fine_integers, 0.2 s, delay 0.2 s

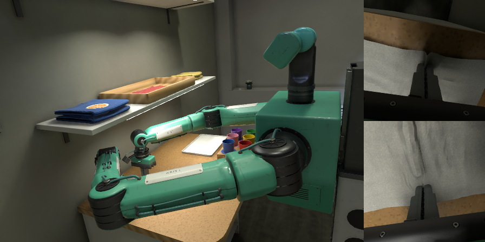R 695 50 13, -1 0 -100, 100 5 -1, 2. L 686 242 13, 0 0 -100, 100 5 0, 2. Base. Camera -31 801 601, 52 -80 -30, -85 -52 -10
69519,4966,1319,-21628,-22687,16,207,68590,24218,1312,-21639,-22759,-58,184,0,0,0

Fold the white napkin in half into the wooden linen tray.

69529,4957,1387,-21693,-22756,-102,456,68597,24292,1416,-21631,-22749,-140,0,2,-17,-1
